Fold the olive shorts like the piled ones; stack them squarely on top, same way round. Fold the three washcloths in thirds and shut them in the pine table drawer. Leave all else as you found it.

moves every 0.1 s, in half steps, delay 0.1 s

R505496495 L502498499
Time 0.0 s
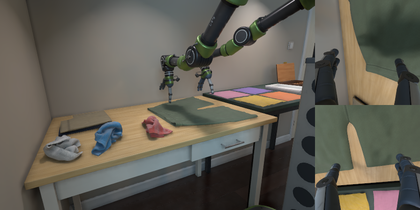C516 R586565567500600500461500592126t500425646i512574647m488574647e628480518 L513567558481588544535548419126t500575645i512426647m488426647e552505467

B502504500
B507515500
B515530500
B521543500
B524551500
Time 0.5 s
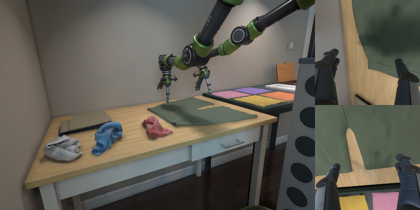C516 R577565568499600500461500592126t500425646i512574647m488574647e617479519 L503567558481588544534548419126t500575645i512426647m488426647e540504468

L488504497 B525552501
B523547501
B517535500
R516494494 B510521499
hold
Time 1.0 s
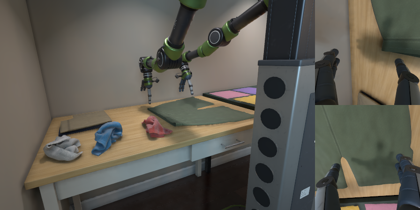C516 R550566569501600500461501592126t500425646i512574647m488574647e594480520 L477568559482588544535548419126t500575645i512426647m488426647e517505469

hold
hold
hold
hold
hold
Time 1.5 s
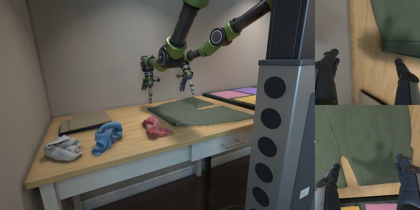C516 R552565569500600500461500592126t500425646i512574647m488574647e594479520 L479567559481588544534548419126t500575645i512426647m488426647e517504469

hold
hold
hold
hold
hold
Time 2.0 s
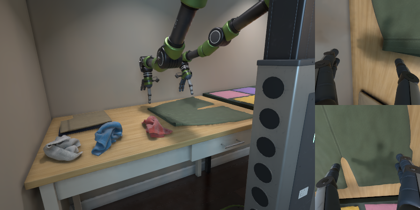C516 R551565569500600500461500592126t500425646i512574647m488574647e593479520 L478567559481588544535548419126t500575645i512426647m488426647e517505469

hold
hold
R503502497503498503500t500507500i500493500m500493500 L505498491501502502500t500492500i500508500m500508500
R504508501507494504500t500512500i500488500m500488500 L511498484501506502500t500488500i500512500m500512500
R505518505510488507500t500511500i500489500m500489500 L518500474502512507500t500488500i500512500m500512500
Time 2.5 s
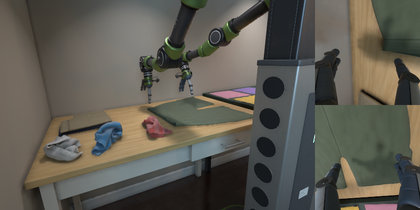C516 R551566570499600501460499592119t500431646i512567647m488567647e594481519 L479567559481588544534548419118t500568646i512433647m488433647e518506468

R504524509514484508500t500511499i500490499m500490499 L522502465502516509500t500489500i500511500m500511500
R503532511520478512500t500511500i500489500m500489500 L527502454501520511500t500489500i500511500m500511500
R503536511523474513500t500511500i500489500m500489500 L532504447501524513500t500489500i500511500m500511500
R506534508527470516500t500512500i500488500m500488500 L536504439503526513500t500489500i500511500m500511500
R511530505527470514500t500511500i500489500m500489500 L539504436502528515500t500489500i500511500m500511500
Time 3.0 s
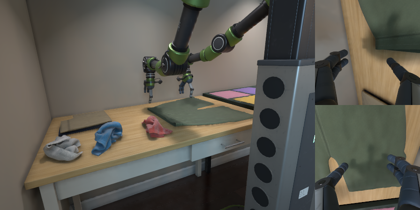C516 R551572573491599512448485584085t500448646i512551647m488551647e598492513 L484568551482586548519551416085t500552646i512450647m488450647e523514458

R517522499528468512500t500511500i500489500m500489500 L542502433500530516500t500489500i500511500m500511500
R523516492526466509500t500511500i500488500m500488500 L542502433498530516500t500489500i500511500m500511500
R528510483527466508500t500512500i500488500m500488500 L542504431497532518500t500489500i500512500m500512500
R534506474526464505500t500507500i500493500m500493500 L543506429497532518500i500507500m500507500
R544504462526464503500t500508499i500494499m500494499 L546506426495532517500t500492498i500506499m500506499
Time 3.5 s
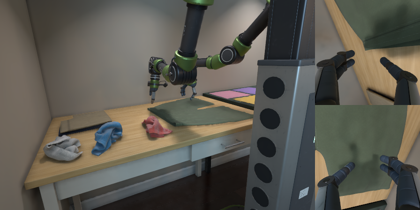C516 R555576572480594526433467566053t500464646i512535647m488535647e607508500 L491569538482584551496551414054t500536646i512465647m488465647e531523443

R553500452525462501500t500503500i500497500m500497500 L546504424495534519500t500497500i500503500m500503500
R563500439521462498500t500508498i500494499m500494499 L547504422493534519500t500493499i500506499m500506499
R569498430520462495500t500516496i500487498m500487498 L549504422493536519500t500484497i500513498m500513498
R573500423516464494500t500504500i500497500m500497500 L547506422491534518500t500497500i500502500m500502500
R575500419515466492500t500496502i500502501m500502501 L546506426489532518500t500504501
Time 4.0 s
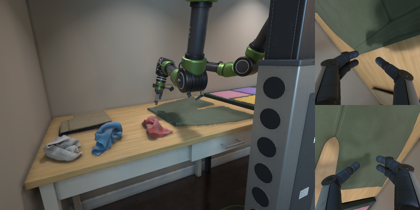C516 R566576561473590534418460542030t500478643i512525645m488525645e621522482 L500570523484584551470545416031t500523644i512475645m488475645e537528427

R573500417513468491500t500491502 L543506429489530516500
R574500415511470489500 L540504432487530515500
R574498415510470488500 L539504436488528513500
R574498415508470488500 L538504438488528513500
R574498415506470487500 L538504440489526511500
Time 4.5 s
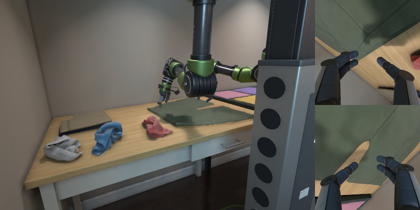C516 R580576545472590535409464520044t500469645i512530647m488530647e635528463 L508571510485587548450535421043t500531646i512471646m488471646e541529413

R574500415504472487500 L536504439487526511500
R576500415502472486500 L535502441487526511500
R574500415500472485500 L535502443487526511500
R575498417500472484500 L535502443487526511500
R575498417499472483500 L535504443485526508500
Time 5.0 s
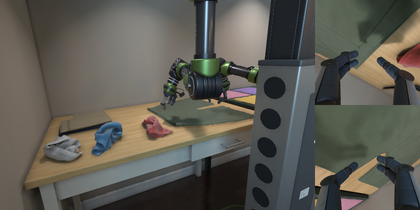C516 R594576528474592531404472502044t500469645i512530647m488530647e649529448 L515572499486590542434524429043t500531646i512471646m488471646e543529403

R575498417499472483500 L534504445485524508500
R575500417497472482500 L532504447485524508500
R575500419497472482500 L532504447485524508500
R576498420495472480500 L531502448486524506500
R578498420493472479500 L531502448484524506500
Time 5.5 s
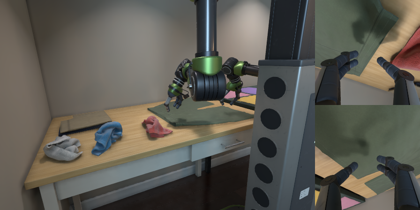C516 R609576513480595525403483484044t500469645i512530647m488530647e663525434 L521573488488593536422513439043t500531646i512471646m488471646e542528394

R578496422493472479500 L531502448484524506500
R579496425491470479500 L531504448484524506500
R579494427491472479500 L531504450484524504500
R575492434493474481500 L527504456484522504500
R564490441492478483500 L523502461487520503500
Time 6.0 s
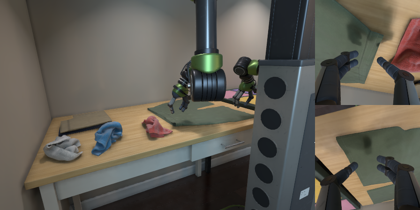C516 R624575498489598517406495466044t500469645i512530647m488530647e676518423 L527574479490596527413505451043t500531646i512471646m488471646e540526387

R552492454494482486500 L519502468489516503500
R538492467494486490500 L515502477491512502500
R524496480 L509502484
hold
hold
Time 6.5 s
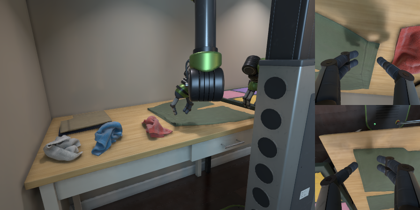C516 R632574491494599513409500458044t500469645i512530647m488530647e682513418 L530574474490597523409501458043t500531646i512471646m488471646e538525384

R501500498501500498500
hold
hold
hold
R499504502 L499504502498500499500
R499508504498500499500 L499508504496500499500
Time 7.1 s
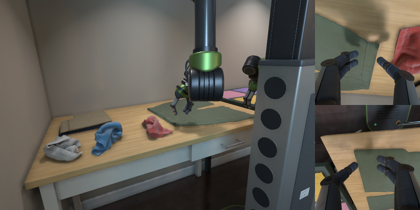C516 R632574491495599513409501458044t500469645i512530647m488530647e682513418 L530574474490597523409501458043t500531646i512471646m488471646e538525384

R500514506496500499500 L499516504493500496500
R502520507494500498500 L496524505491500495500
R502528509492500498500 L496532505487500494500
R502534509490500497500 L496536507485500494500
R501540511491502495500 L498540508483500493500
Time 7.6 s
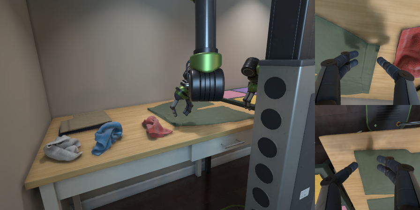C516 R632577492496599510409500458044t500469645i512530647m488530647e678515418 L530578475493598517409501458043t500531646i512471646m488471646e539527388

R502542509491502495500 L498540508483500493500
R500542508491502495500 L496542507483500493500
R500542506491502495500 L496540505483500493500
R500538506490500497500 L499536504485500494500
R501534504492500498500 L499530502487498494500
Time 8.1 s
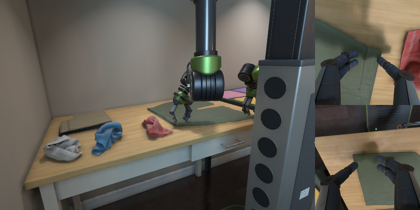C516 R633586494499600503409500459044t500469645i512530647m488530647e672518420 L529586476497600506409500458043t500531646i512471646m488471646e541528395

R501526504494500498500 L499524502491500495500
R499520502 L499518502493500496500
hold
hold
Li500499500
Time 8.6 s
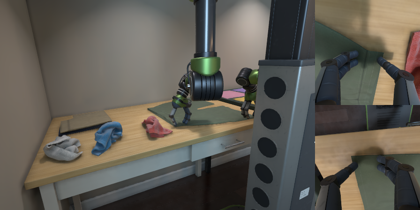C516 R633590495500600500409500459044t500469645i512530647m488530647e670519421 L529590476500600500409500458043t500531646i512471646m488471646e542528398

Lm500499500
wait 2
R499504498t500502500i500498500m500498500 L502504501t500497500i500501500m500501500
R497504497t500508499i500493499m500494499 L504504501t500492498i500506499m500506499
R495504496t500516496i500487497m500487497 L506504502t500484495i500512497m500512497
Rt500524492i500481495m500481495 L506504502t500476492i500519495m500519495
